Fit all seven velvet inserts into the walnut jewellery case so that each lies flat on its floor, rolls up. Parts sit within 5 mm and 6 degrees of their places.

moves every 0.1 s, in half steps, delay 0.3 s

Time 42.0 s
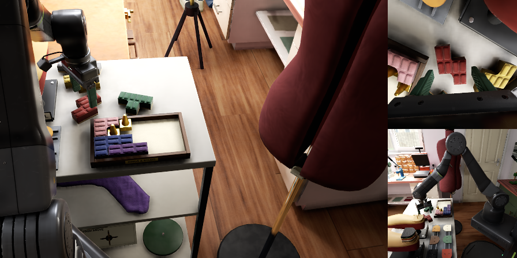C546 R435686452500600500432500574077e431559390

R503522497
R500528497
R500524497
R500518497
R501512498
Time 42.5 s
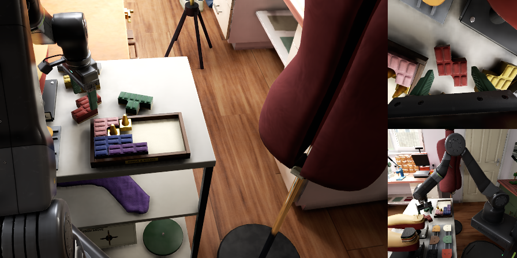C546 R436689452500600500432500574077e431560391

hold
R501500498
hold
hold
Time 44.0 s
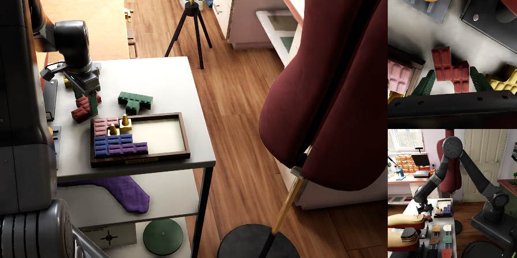C546 R436694452500600500432500574071e431563394

hold
R501490498
R501476498
R509452495500504500500
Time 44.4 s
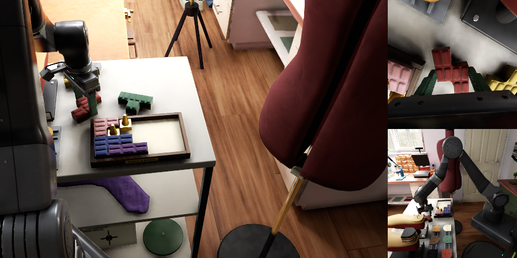C546 R435694452500600500432500574065e431563394

R524428486500510500500
R549424475500518500500
R575442466500528500500
R594468458500536500500
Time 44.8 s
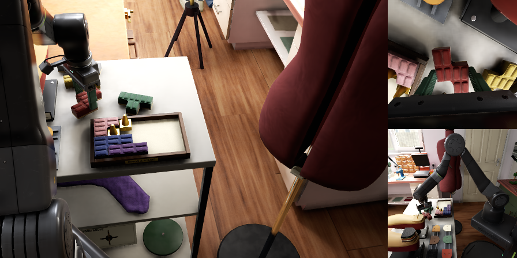C546 R437687452500600500434500575065e432560391

R599486455500538500500
R601496453500538500500
R599500455500538500500
R588500459500534500500
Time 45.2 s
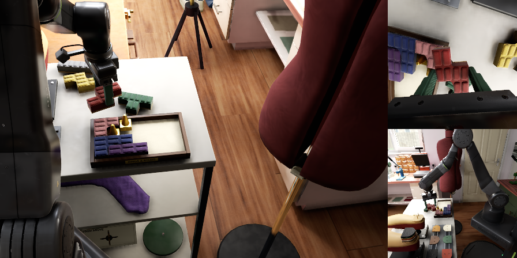C546 R454676444500600500453500588065e440551381

R569500466500526497500
R543506479500516497500
R519514490
R505516497500502500500
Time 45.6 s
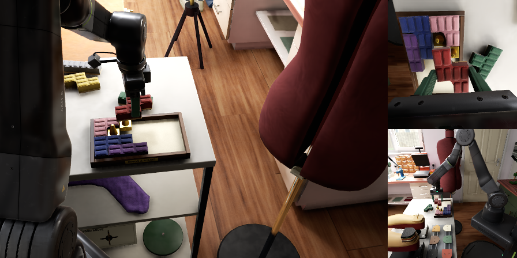C546 R474676435499600500478500597065e451549377

R501510498
R498504499
hold
R500500497
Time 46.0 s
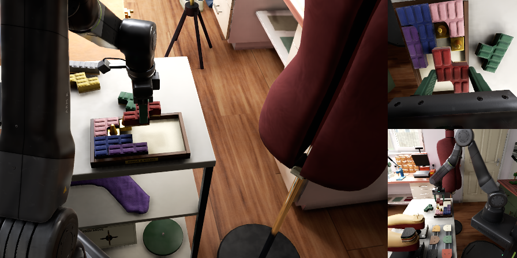C546 R478679433500600500483500598065e454550378

hold
hold
hold
R497508500
R497518503500498500500
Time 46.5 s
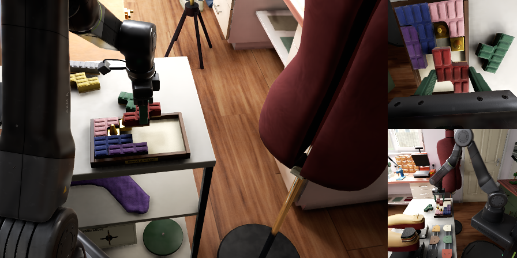C546 R478680433500600500483500598065e454550379

R499524502
R500522500
R501516496
R501514493500498500500
R499518494
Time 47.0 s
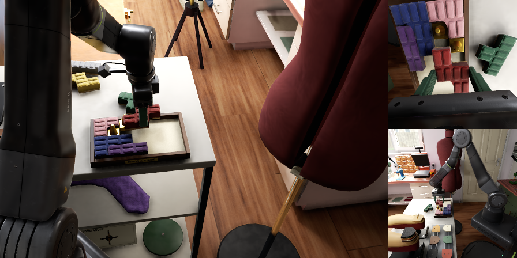C546 R478683434500600500482500598065e454552382

R498524496
R488518498
R480510496
R484506497500498500500
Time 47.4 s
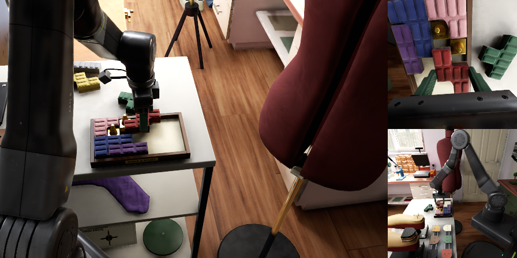C546 R478688433500600500481500598065e455554384

R494506498
hold
hold
hold
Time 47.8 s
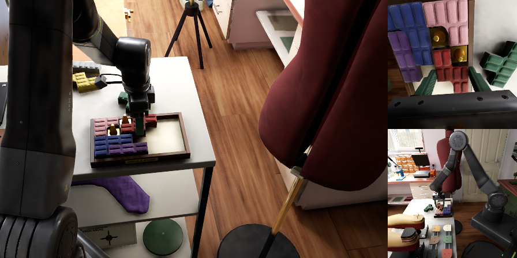C546 R475691433500600500480501598065e453555387

R500498500502500501512
hold
hold
hold
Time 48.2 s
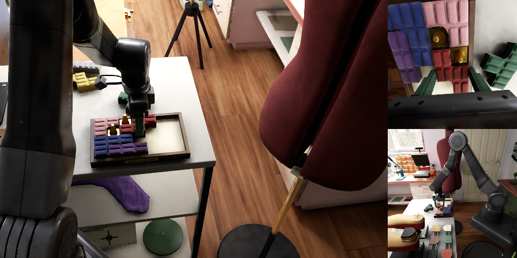C546 R475692433500600500480500598065e453556387

hold
hold
R500492497
R500478497
R491464505
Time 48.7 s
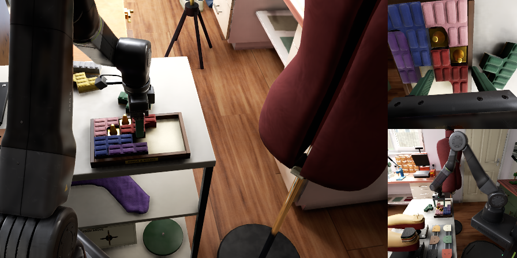C546 R475691434499600500480500598077e453556387

R475458521501498498500
R457466540501496498500
R439484556500494500500
R427496567499492502500
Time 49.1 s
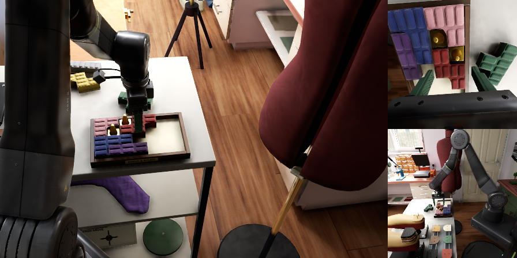C546 R473686435500600500480500598077e453554384

R423500571500490500500
R423500571500490500500
R421500570500492500500
R423502571502492501500
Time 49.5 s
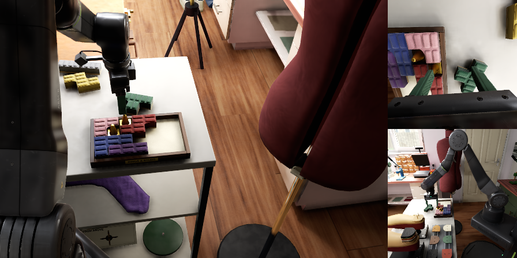C546 R460683448500600500475500597077e446555386

R423504571502492501500
R426508568502492501500
R428510565502492501500
R440510554500494500500
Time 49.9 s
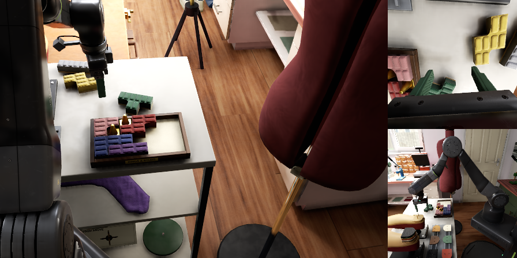C546 R442684464500600500468500595077e436562394

R459506537500496500500
R479502519
R493498505
hold
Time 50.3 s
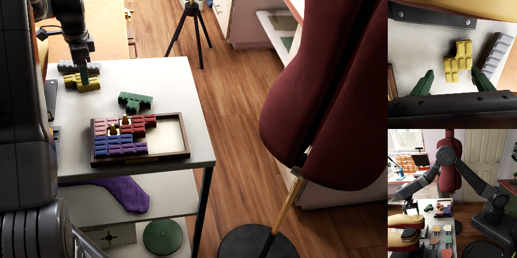C546 R428686478501600499463501593077e428572402

hold
hold
hold
hold
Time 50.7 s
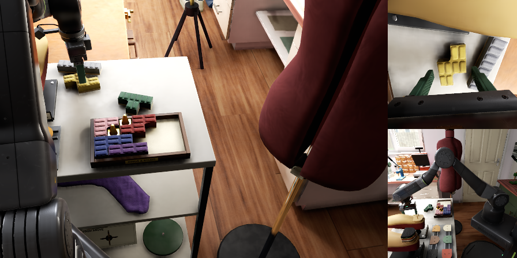C546 R426686479500600500463500593077e427574403

hold
R503498497
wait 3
R500510497
R500522497
R500526497
R500524497
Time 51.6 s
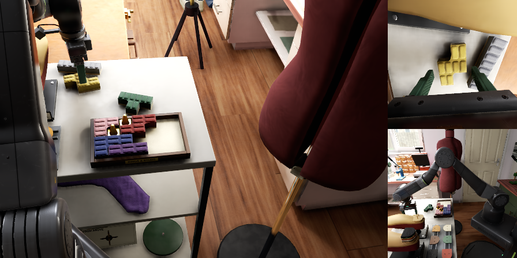C546 R427686479500600500463500593077e427574403

R500518497
R500512497
hold
hold
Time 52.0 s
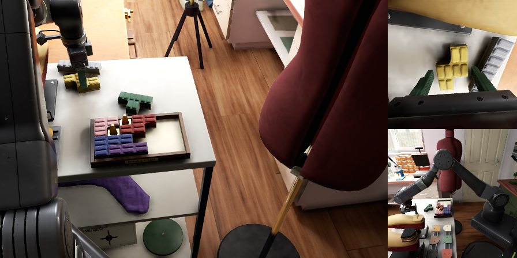C546 R427691479500600500463500593077e427577405

R501498498
hold
R501498498500498500497
R500498497500498500496
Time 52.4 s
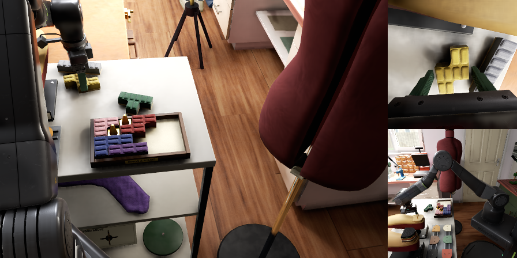C546 R427694479500600500463500593077e426578406

hold
hold
hold
R500498497502500501497
hold
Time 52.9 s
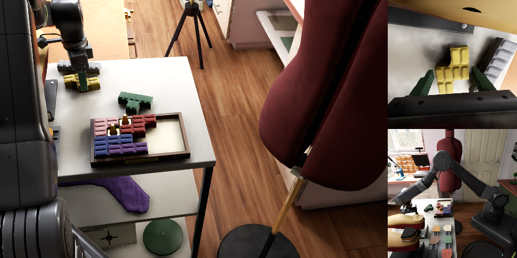C546 R427694479500600500462500593077e426578406

R503496497500500500497
hold
R501498498500500500497
hold
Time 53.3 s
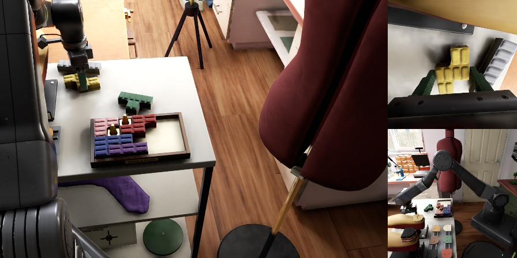C546 R426694479500600500462500593070e426578406

hold
R500496497
R500484497
R502468494
R514442486501502498500
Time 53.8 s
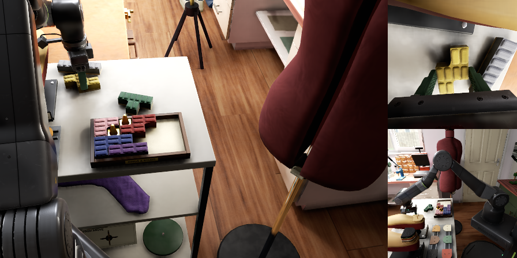C546 R427694479500600500462500593064e427578406

R530424473500504500500
R551430454500504500500
R568450439500506500500
R576474433500506500500
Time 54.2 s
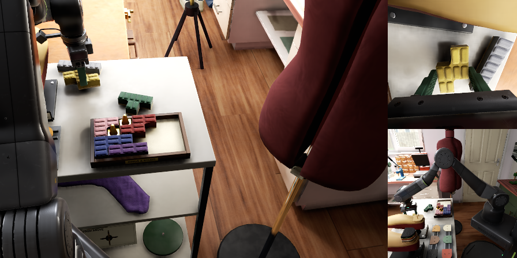C546 R428687478500600500463500593064e428573403

R579490430500506500500
R580498428500506500500
R581498430500508500500
R581498430498508499500
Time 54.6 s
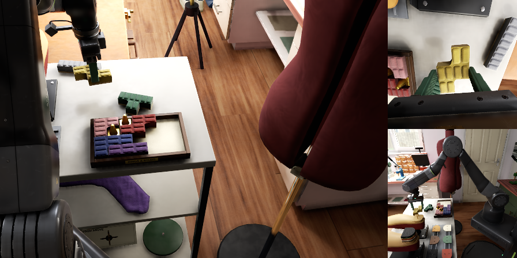C546 R441676466500600500466500594064e436561393

R580498428498506499500
R580498428500506500500
R580498428500508500500
R580498428498508499500
